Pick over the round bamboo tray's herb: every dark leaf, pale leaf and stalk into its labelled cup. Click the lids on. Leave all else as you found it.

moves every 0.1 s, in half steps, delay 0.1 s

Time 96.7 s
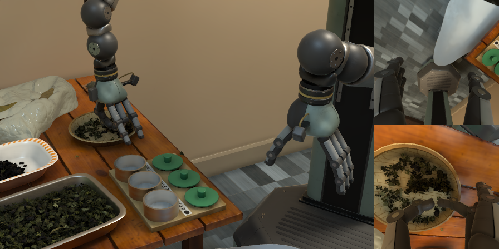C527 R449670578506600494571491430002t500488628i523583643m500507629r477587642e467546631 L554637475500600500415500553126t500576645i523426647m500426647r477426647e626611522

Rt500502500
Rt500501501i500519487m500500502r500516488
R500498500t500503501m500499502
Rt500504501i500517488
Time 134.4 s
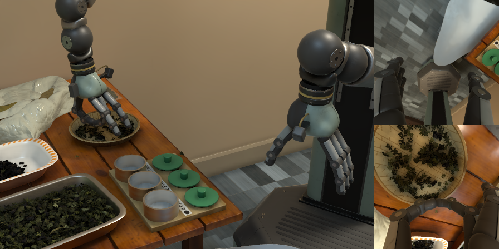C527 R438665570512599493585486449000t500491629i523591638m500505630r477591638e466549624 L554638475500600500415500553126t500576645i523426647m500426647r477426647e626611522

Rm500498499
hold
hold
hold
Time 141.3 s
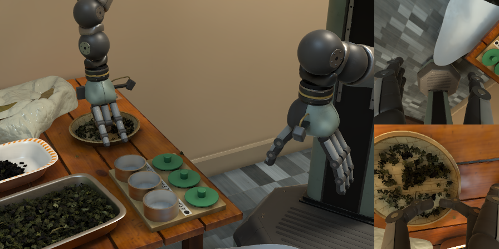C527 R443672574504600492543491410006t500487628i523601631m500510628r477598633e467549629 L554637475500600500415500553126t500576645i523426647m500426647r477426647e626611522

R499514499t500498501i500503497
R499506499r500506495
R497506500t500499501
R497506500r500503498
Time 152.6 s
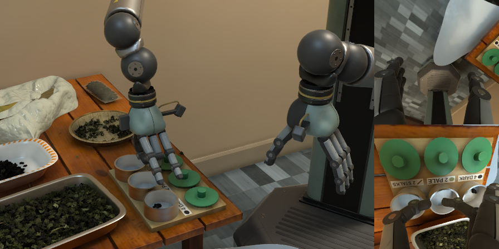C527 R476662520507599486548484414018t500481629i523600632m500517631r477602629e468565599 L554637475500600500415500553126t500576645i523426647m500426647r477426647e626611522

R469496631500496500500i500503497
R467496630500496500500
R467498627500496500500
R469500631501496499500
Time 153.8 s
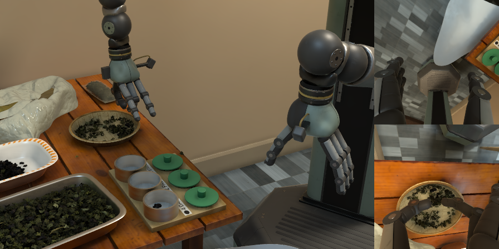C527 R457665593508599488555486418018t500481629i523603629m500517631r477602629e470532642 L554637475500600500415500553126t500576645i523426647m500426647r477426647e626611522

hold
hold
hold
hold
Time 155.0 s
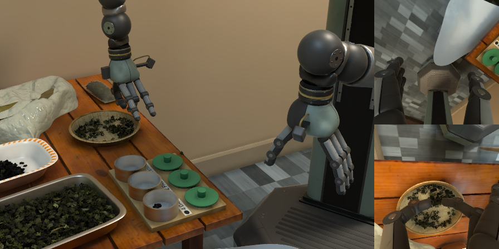C527 R457665593508599488555486418018t500481629i523603629m500517631r477602629e470532642 L554638475500600500415500553126t500576645i523426647m500426647r477426647e626611522

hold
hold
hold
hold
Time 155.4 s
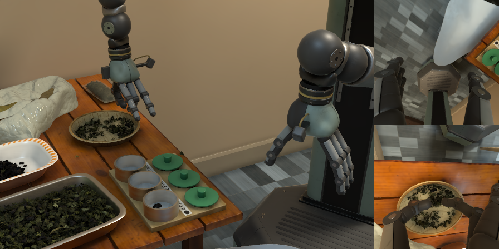C527 R457665593508599488555486418018t500481629i523603629m500517631r477602629e470532642 L554638475500600500415500553126t500576645i523426647m500426647r477426647e626611522

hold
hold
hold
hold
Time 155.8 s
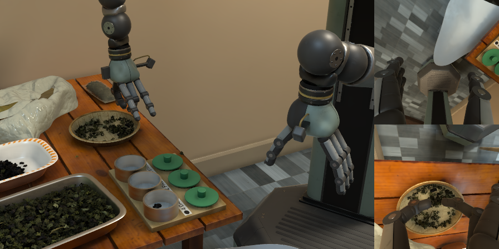C527 R457665593508599488555486418018t500481629i523603629m500517631r477602629e470532642 L554638475500600500415500553126t500576645i523426647m500426647r477426647e626611522

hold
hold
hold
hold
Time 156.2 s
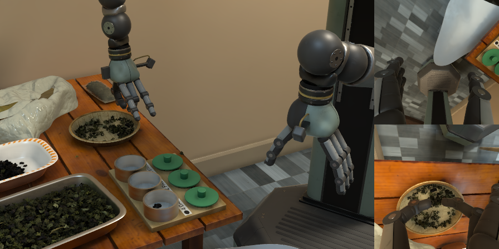C527 R457665593508599488555486418018t500481629i523603629m500517631r477602629e470532642 L554638475500600500415500553126t500576645i523426647m500426647r477426647e626611522

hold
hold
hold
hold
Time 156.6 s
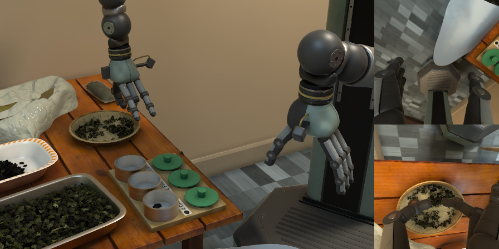C527 R457665593508599488555486418018t500481629i523603629m500517631r477602629e470532642 L554638475500600500415500553126t500576645i523426647m500426647r477426647e626611522

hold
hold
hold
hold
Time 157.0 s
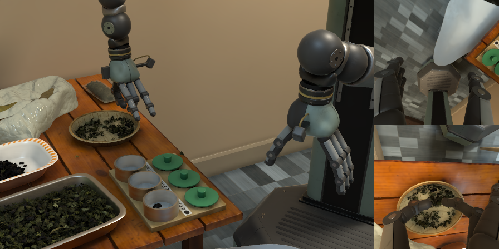C527 R457665593508599488555486418018t500481629i523603629m500517631r477602629e470532642 L554638475500600500415500553126t500576645i523426647m500426647r477426647e626611522

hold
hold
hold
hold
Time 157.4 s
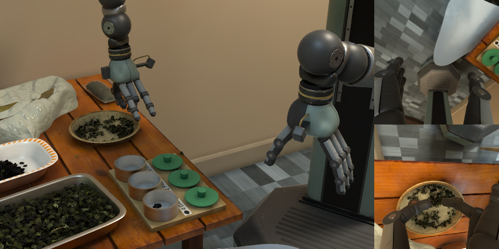C527 R457665593508599488555486418018t500481629i523603629m500517631r477602629e470532642 L554638475500600500415500553126t500576645i523426647m500426647r477426647e626611522

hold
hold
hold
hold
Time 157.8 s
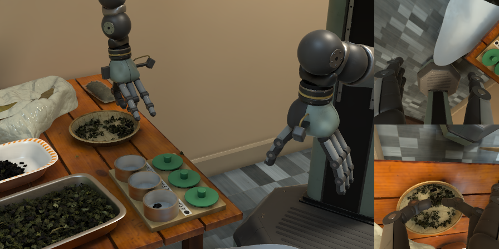C527 R457665593508599488555486418018t500481629i523603629m500517631r477602629e470532642 L554638475500600500415500553126t500576645i523426647m500426647r477426647e626611522

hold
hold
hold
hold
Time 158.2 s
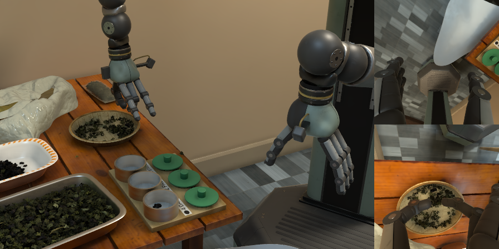C527 R457665593508599488555486418018t500481629i523603629m500517631r477602629e470532642 L554638475500600500415500553126t500576645i523426647m500426647r477426647e626611522

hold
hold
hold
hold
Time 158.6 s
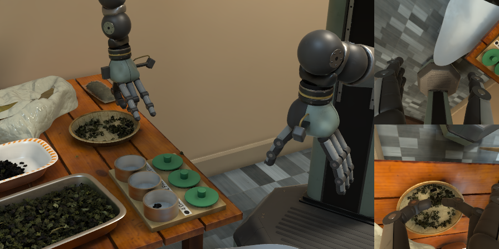C527 R457665593508599488555486418018t500481629i523603629m500517631r477602629e470532642 L554638475500600500415500553126t500576645i523426647m500426647r477426647e626611522

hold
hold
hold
R480490508507486513500t500502500m500498500
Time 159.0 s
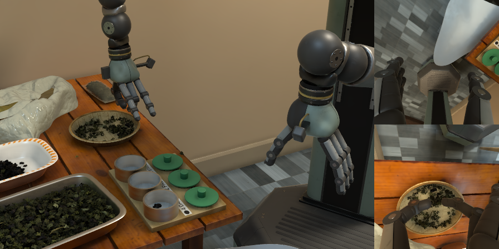C527 R457665593508599488555486418018t500481629i523603629m500517631r477602629e470532642 L554638475500600500415500553126t500576645i523426647m500426647r477426647e626611522

R456480518515468527500i500499501m500497499
R439472523517456540500t500505498i500496504m500492496r500496503
R430472529516448545500t500502500i500500501m500499500r500501500
R428472532514444551500t500503499i500499501m500496498r500499501
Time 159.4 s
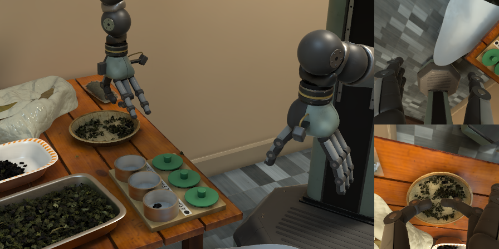C527 R448662596492600496571503430013t500483628i523602630m500514630r477602630e471530643 L554638475500600500415500553126t500576645i523426647m500426647r477426647e626611522

R432478530508446548500t500500501i500501499m500503502r500502498
R450502523504460535500i500502498
R472526514501476521500
R489532506
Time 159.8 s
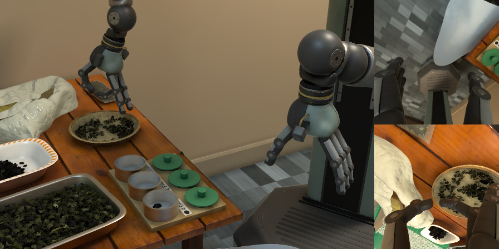C527 R433658602462592495586534461011t500484629i523600631m500513630r477602630e472525645 L554637475500600500415500553126t500576645i523426647m500426647r477426647e626611522

R499526501499498504500
R503512500
R504504499
R506502497
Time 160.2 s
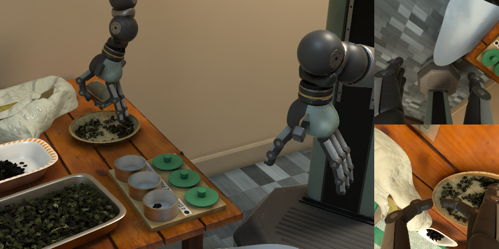C527 R431664603458590493586537464012t500484629i523601631m500514631r477602629e471530644 L554638475500600500415500553126t500576645i523426647m500426647r477426647e626611522

R510508493
R510508490
R509506489
R503502486
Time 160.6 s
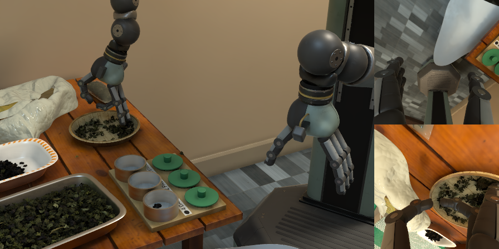C527 R433666601458590493586537464012t500484629i523601631m500514631r477602629e471532643 L554638475500600500415500553126t500576645i523426647m500426647r477426647e626611522

R496498484
R489496483
R489496483
R494486489
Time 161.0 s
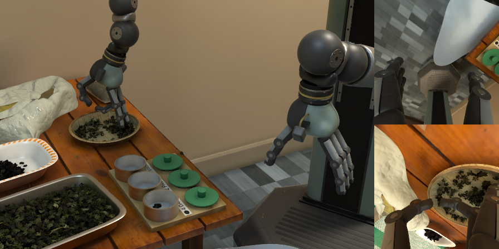C527 R432666598458590493586537464012t500484629i523601631m500514631r477602629e471534642 L554638475500600500415500553126t500576645i523426647m500426647r477426647e626611522

R501474496
R510462499501504496500
R517458497500512492500
R534474492499528479500
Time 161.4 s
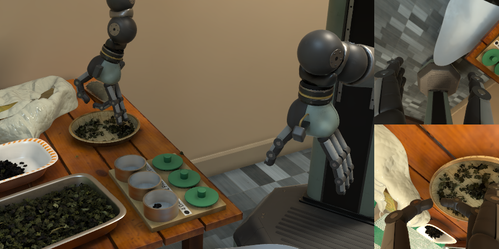C527 R432662596459591494586536464012t500484629i523601631m500514631r477602629e471531643 L554637475500600500415500553126t500576645i523426647m500426647r477426647e626611522

R552498488495544466500
R561512485492550460500
R564516488491552459500
R564516491488548462500
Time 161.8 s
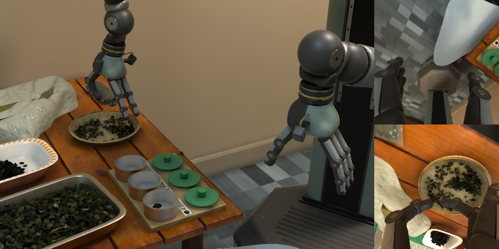C527 R442660594478598499578517440012t500484629i523601631m500514631r477602629e470531642 L554638475500600500415500553126t500576645i523426647m500426647r477426647e626611522

R561516491485546464500
R552512494483538472500
R538508493486526480500
R521504499493514490500
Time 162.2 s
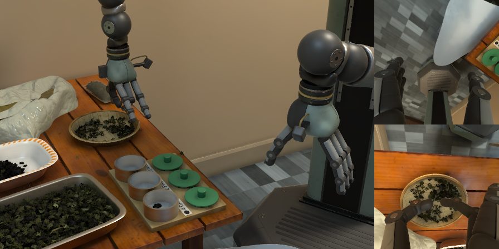C527 R455664592503600491555491417012t500484629i523601631m500514631r477602629e470532642 L554637475500600500415500553126t500576645i523426647m500426647r477426647e626611522

R508500500
hold
R500498500500500500500
hold
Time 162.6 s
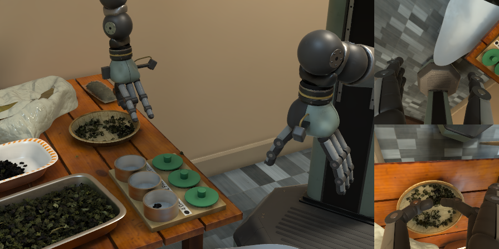C527 R457665591507599488549486414012t500484629i523601631m500514631r477602629e470532642 L554638475500600500415500553126t500576645i523426647m500426647r477426647e626611522

hold
hold
hold
hold
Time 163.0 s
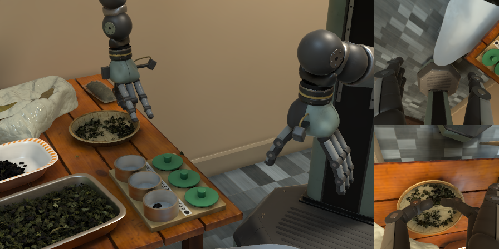C527 R457665591507599488549486414012t500484629i523601631m500514631r477602629e470532642 L554638475500600500415500553126t500576645i523426647m500426647r477426647e626611522

hold
hold
hold
hold
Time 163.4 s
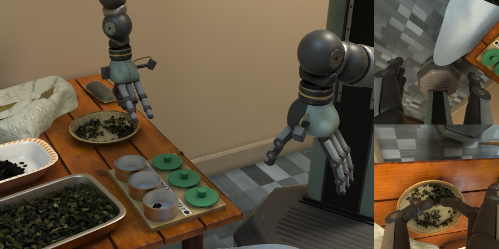C527 R457665591507599488549486414012t500484629i523601631m500514631r477602629e470532642 L554638475500600500415500553126t500576645i523426647m500426647r477426647e626611522

hold
hold
R499516496500512500500
R494536491500522500500
